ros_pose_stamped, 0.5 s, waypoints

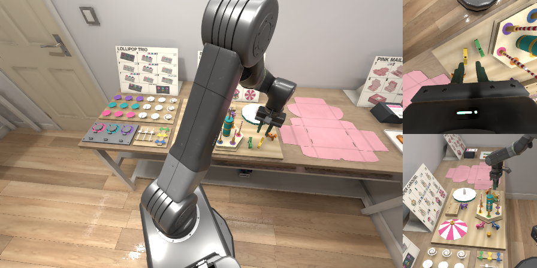R 233 -482 128, 0 1 -100, 77 64 1, 27. Camera -99 -32 685, 59 -24 -77, -38 -92 0
pose: {position: {x: 0.2330, y: -0.4820, z: 0.1279}, orientation: {x: -0.422, y: -0.906, z: -0.006, w: 0.000}}
gripper: {position: 0.0271}

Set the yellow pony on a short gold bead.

pose: {position: {x: 0.2271, y: -0.4983, z: 0.0890}, orientation: {x: -0.469, y: -0.883, z: -0.001, w: -0.003}}
